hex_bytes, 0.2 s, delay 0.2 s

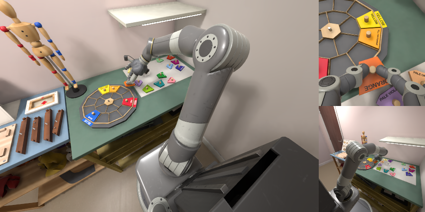R -211 470 587, -65 76 -4, -9 -3 100, 11, tips 0 -17 176, 30 110 168, 0 18 178, -30 112 167. Base. Camera 557, 0 79 61, 100 0 0

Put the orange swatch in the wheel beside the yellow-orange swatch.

8B17C78A697D807635FFF800800800800800800800800800800800800800800800
